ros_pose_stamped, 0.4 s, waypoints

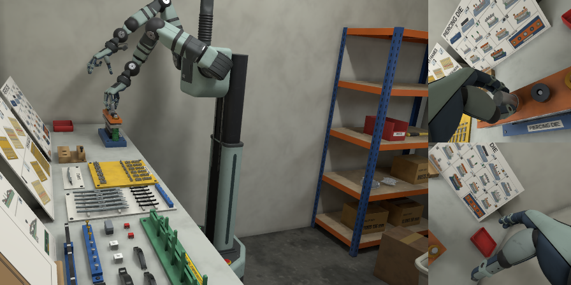R 495 -199 297, 0 0 -100, 99 10 0, 81, tips 13 -11 103, 20 89 104, 5 90 105, -9 34 56. L 465 -57 155, 1 -1 -100, -92 -40 0, 18, tips 14 -21 104, 20 -52 106, 5 -52 105, -9 -36 47. Base. Camera 734 1626 470, -41 -87 -26, -91 41 8
right_pose: {position: {x: 0.4946, y: -0.1993, z: 0.2972}, orientation: {x: 0.670, y: 0.742, z: 0.000, w: 0.001}}
right_gripper: {position: 0.0806}
right_thumb: {thumb_x: 0.0126, thumb_y: -0.0106, thumb_z: 0.1032}
right_index: {index_x: 0.0197, index_y: 0.0889, index_z: 0.1043}
right_middle: {middle_x: 0.0055, middle_y: 0.0896, middle_z: 0.1053}
right_ring: {ring_x: -0.0085, ring_y: 0.0339, ring_z: 0.0555}
left_pose: {position: {x: 0.4654, y: -0.0575, z: 0.1547}, orientation: {x: 0.837, y: -0.547, z: 0.006, w: 0.002}}
left_gripper: {position: 0.0184}
left_thumb: {thumb_x: 0.0136, thumb_y: -0.0210, thumb_z: 0.1045}
left_index: {index_x: 0.0202, index_y: -0.0515, index_z: 0.1058}
left_middle: {middle_x: 0.0054, middle_y: -0.0525, middle_z: 0.1050}
left_ring: {ring_x: -0.0086, ring_y: -0.0359, ring_z: 0.0466}
base: {forward: 0.0000, left: 0.0000, turn_left: 0.000}

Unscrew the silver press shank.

right_pose: {position: {x: 0.4945, y: -0.1988, z: 0.2972}, orientation: {x: 0.670, y: 0.742, z: 0.000, w: 0.002}}
right_thumb: {thumb_x: 0.0125, thumb_y: -0.0103, thumb_z: 0.1033}
right_index: {index_x: 0.0192, index_y: 0.0890, index_z: 0.1043}
right_ring: {ring_x: -0.0085, ring_y: 0.0339, ring_z: 0.0554}
left_pose: {position: {x: 0.4646, y: -0.0593, z: 0.1547}, orientation: {x: 0.745, y: -0.667, z: 0.003, w: 0.001}}
left_gripper: {position: 0.0216}
left_thumb: {thumb_x: 0.0136, thumb_y: -0.0200, thumb_z: 0.1045}
left_index: {index_x: 0.0196, index_y: -0.0535, index_z: 0.1061}
left_middle: {middle_x: 0.0053, middle_y: -0.0550, middle_z: 0.1054}
left_ring: {ring_x: -0.0086, ring_y: -0.0350, ring_z: 0.0474}
base: {forward: 0.0003, left: 0.0000, turn_left: 0.000}
